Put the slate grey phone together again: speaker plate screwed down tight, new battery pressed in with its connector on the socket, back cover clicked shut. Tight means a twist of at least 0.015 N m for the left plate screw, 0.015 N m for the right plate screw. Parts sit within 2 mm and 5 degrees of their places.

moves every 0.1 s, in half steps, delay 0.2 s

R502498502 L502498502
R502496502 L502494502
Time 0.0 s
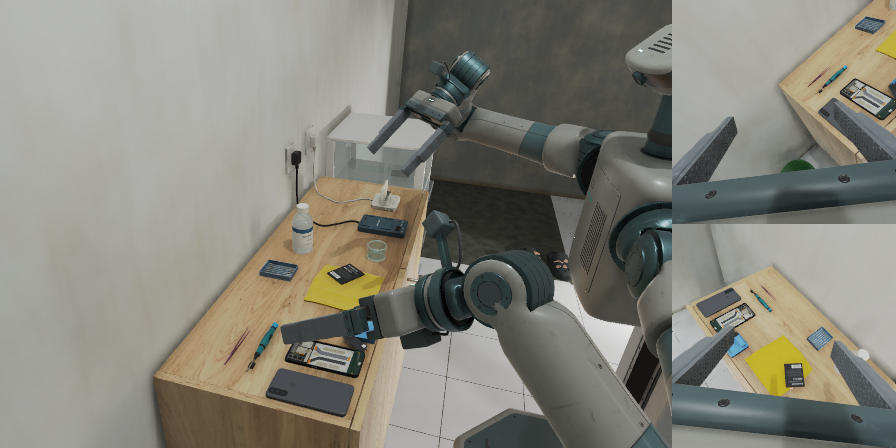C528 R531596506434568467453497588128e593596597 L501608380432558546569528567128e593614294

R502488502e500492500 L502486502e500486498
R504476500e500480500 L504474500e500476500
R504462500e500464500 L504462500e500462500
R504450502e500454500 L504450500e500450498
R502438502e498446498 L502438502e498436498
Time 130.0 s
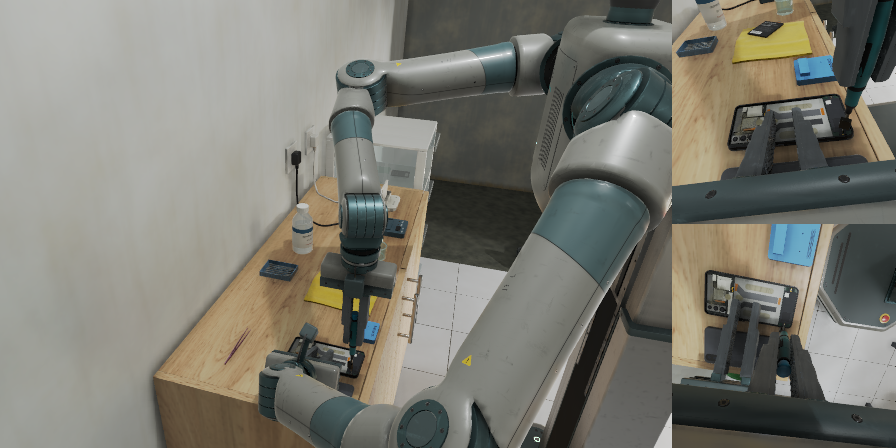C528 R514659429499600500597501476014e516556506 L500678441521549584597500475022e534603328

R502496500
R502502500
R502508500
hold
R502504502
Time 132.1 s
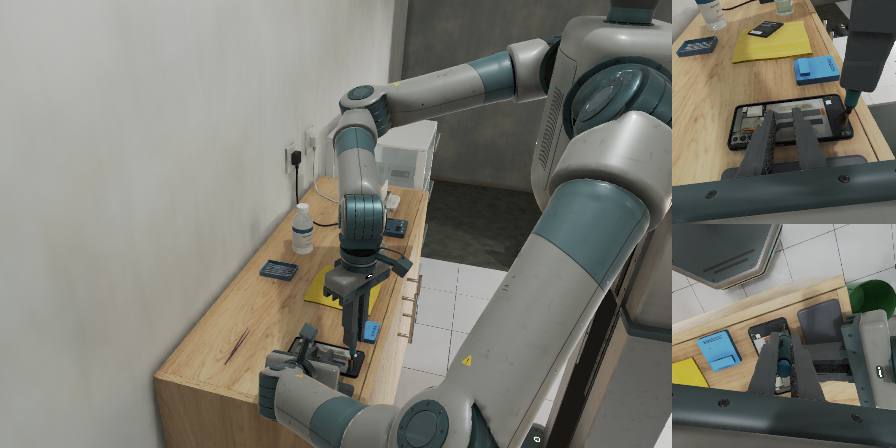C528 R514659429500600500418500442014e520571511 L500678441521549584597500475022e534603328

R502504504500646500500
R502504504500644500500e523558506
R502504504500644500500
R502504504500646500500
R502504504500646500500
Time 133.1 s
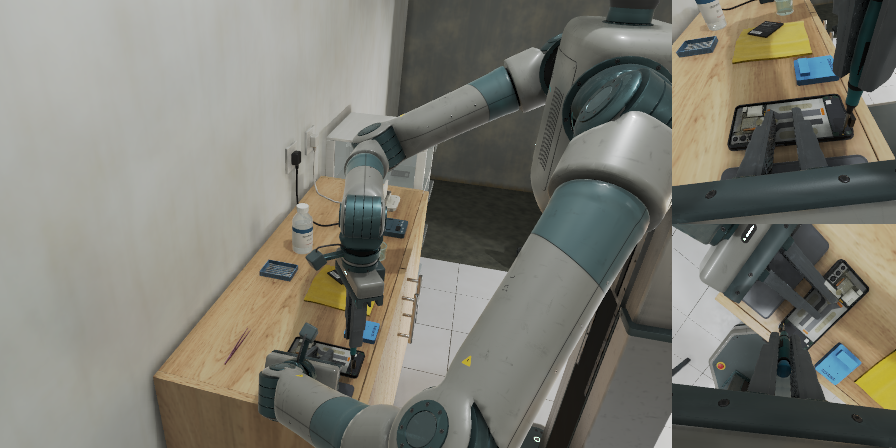C528 R514659429499600500491500600014e529593513 L500678441521549584597500475022e534603328

R504504502500646500500
R504504502498646500500
R502504502498646500500
R502504502498638500500
R502498502498600498500
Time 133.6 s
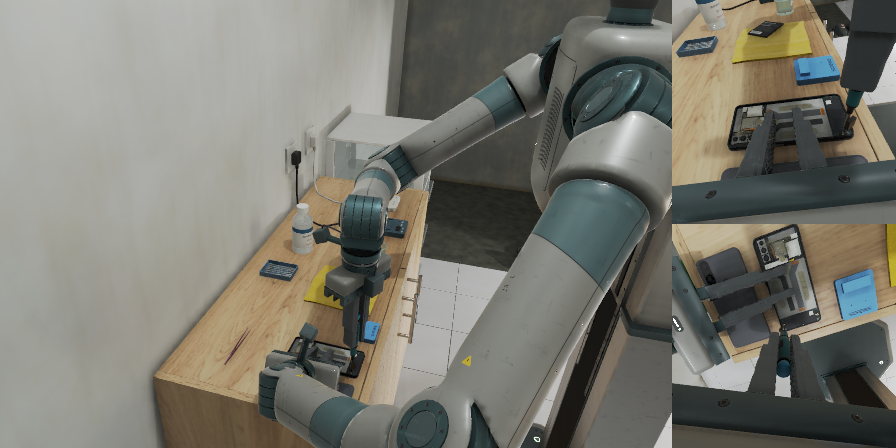C528 R515659429499600500581501558014e537605510 L500678441521549584597500475022e534603328

R502494502500548500500
R502494502500474500500e475470513
R502494502500414500500
R500496504500376500500
R502496504500362498500
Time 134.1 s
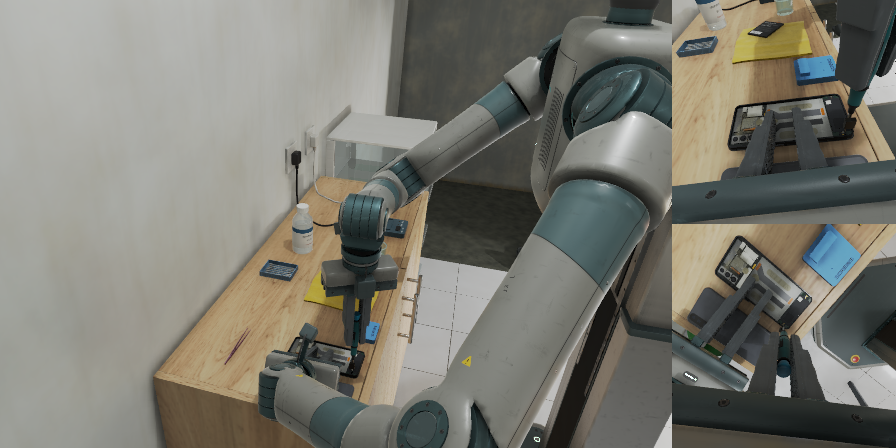C528 R515659429499600501588501547014e538606509 L500678441521549584597500475022e534603328

R502496502500358498500
R502496502500358498500
R502498502500356500500
R502498502500356500500
R502498502500356500500
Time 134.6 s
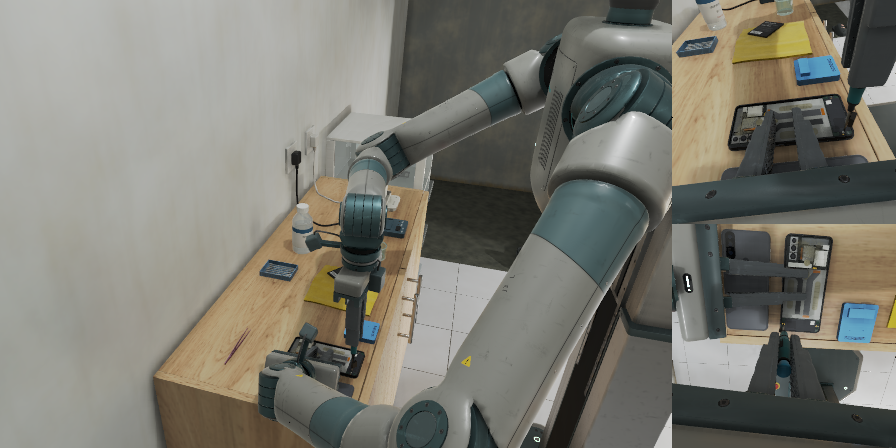C528 R515658429499600500505500600014e529593513 L500678441521549584597500475022e534603328

R500498502500358498500
R500498502500362500500e482462500
R500498502500364500500
R502498502500364500500
R502498500500362500500
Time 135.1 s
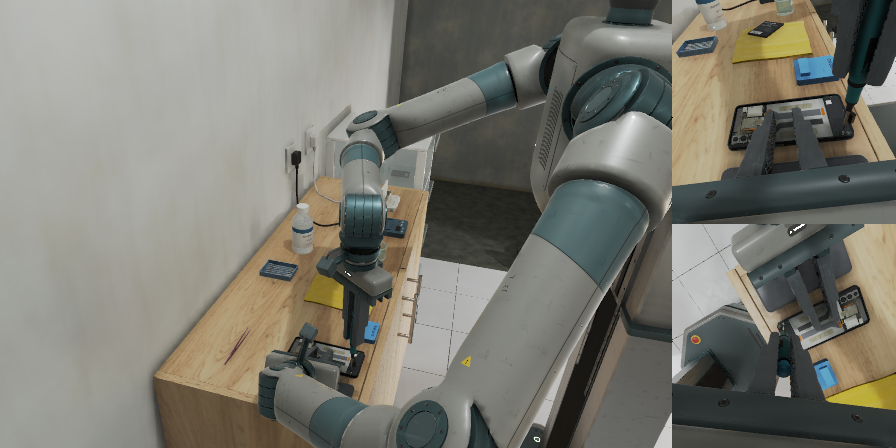C528 R514658429499600500417499556014e524583513 L500678441521549584597500475022e534603328

R502498502502358500500
R502498502502356500500
R500496502500356500500
R502498500500356498500
R502498500500356498500
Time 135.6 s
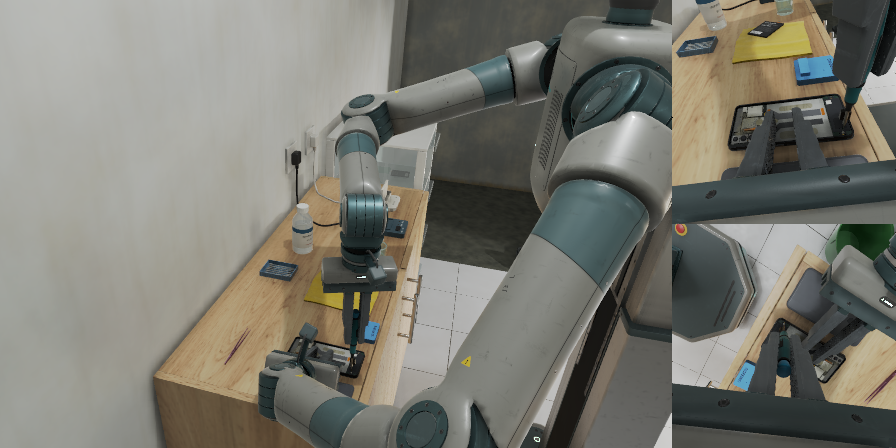C528 R514658429499600500409499458014e520573512 L500678441521549584597500475022e534603328

R502498500502356500500
R502498502502358500500
R502498502500358500500
R502498502500358500500
R502498502500356500500
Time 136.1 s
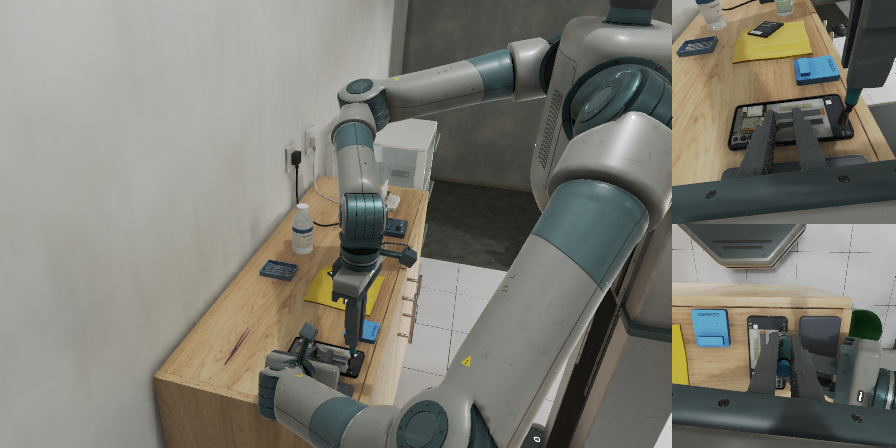C528 R514658429499600500480500402014e518565510 L500678441521549584597500475022e534603328

R502498500500356500500
R502498500502356500500
R502498500502356500500
R502496502502360500500
R502498502500394500500
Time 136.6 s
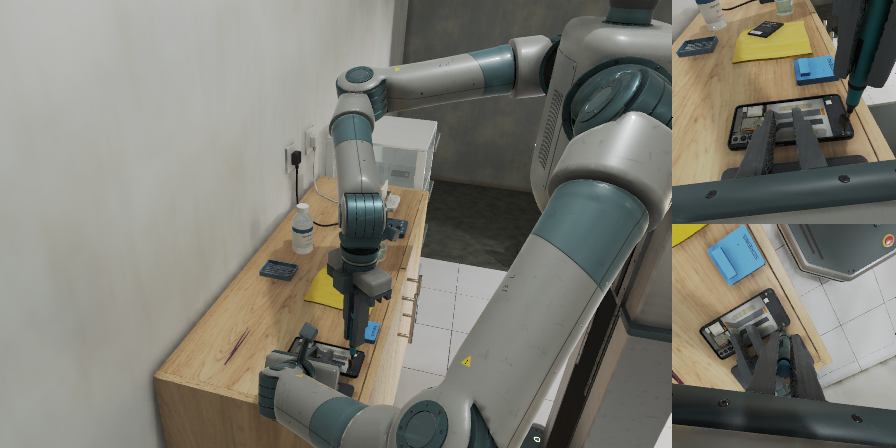C528 R515659429500600500581500442014e517558507 L500678441521549584597500475022e534603328

R502498502500438500500
R502504502
R502508502
R502508502
hold
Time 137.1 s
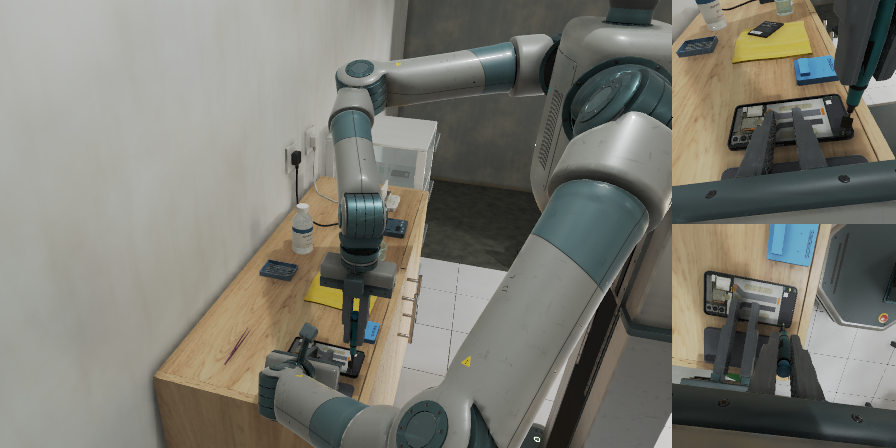C528 R515659429500600500597500476014e516556506 L500678441521549584597500475022e534603328

hold
R502504502498546500500
R502504502498594500500
R502504502498630500500
R502504502498642500500
R500504502498644500500
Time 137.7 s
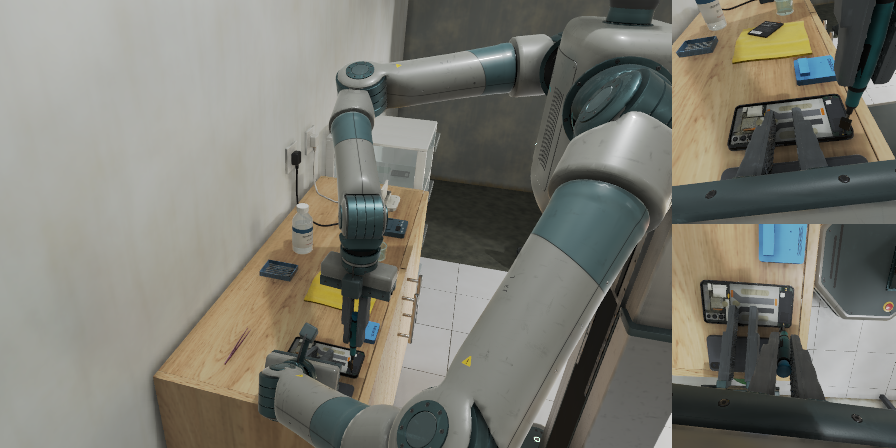C528 R515659429499600500585501448014e517558507 L500678441521549584597500475022e534603328

R500504502498646500500
R500504502498646500500
R500504502500646500500
R500504502500646500500
R500504502500646500500
